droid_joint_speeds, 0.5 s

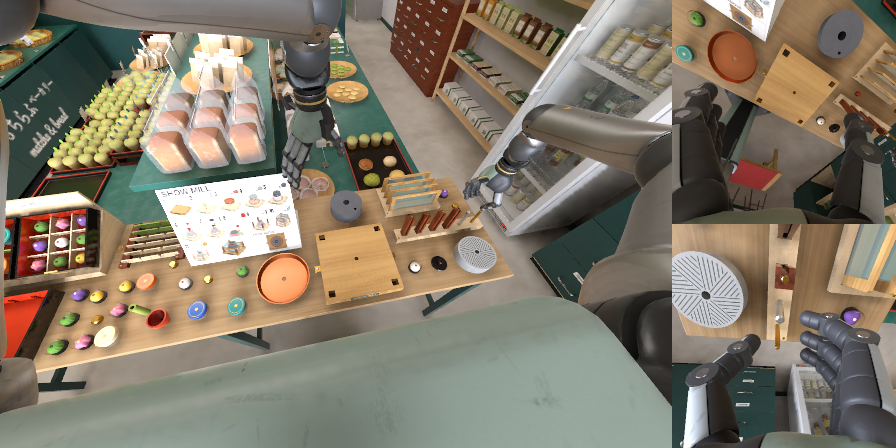R joints 93 62 -121 60 -63 15 81, 531 -609 183, 4 1 -100, 98 17 4, 42, tips 0 -35 145, 23 25 146, 0 25 146, -23 25 146. L joints 125 -4 -118 79 -67 40 -71, 546 -51 429, 0 0 -100, 45 -89 0, 126, tips 0 76 145, 23 -74 147, 0 -74 147, -23 -74 147. Torso joints 928. Base. Camera 125 -17 802, 54 -10 -84, -19 -98 0

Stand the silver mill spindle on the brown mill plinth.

[-0.05, 0.01, 0.01, 0.01, 0.06, -0.01, 0.01, 0.76, 0.000, 0.010, -0.001, 0.000, -0.003, 0.000, 0.000, -0.003, 0.000, 0.000, -0.003, 0.000, 0.00, 0.00, 0.00, 0.00, 0.00, 0.00, 0.00, 0.00, 0.000, 0.000, 0.000, 0.000, 0.000, 0.000, 0.000, 0.000, 0.000, 0.000, 0.000, 0.000, 0.000, 0.000, 0.000, 0.000]
